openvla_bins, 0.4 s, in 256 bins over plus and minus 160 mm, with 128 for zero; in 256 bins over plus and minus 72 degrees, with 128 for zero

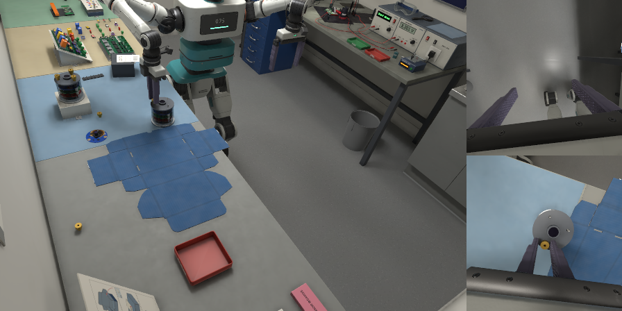R -337 -242 1426, -12 73 68, 62 59 -52, 28. L 231 -411 1531, -12 73 68, -86 27 -44, 128. Base. Camera 948, 11 -73 -68

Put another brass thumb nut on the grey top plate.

128 126 126 128 128 128 55 128 128 128 128 128 128 255 128 128 128
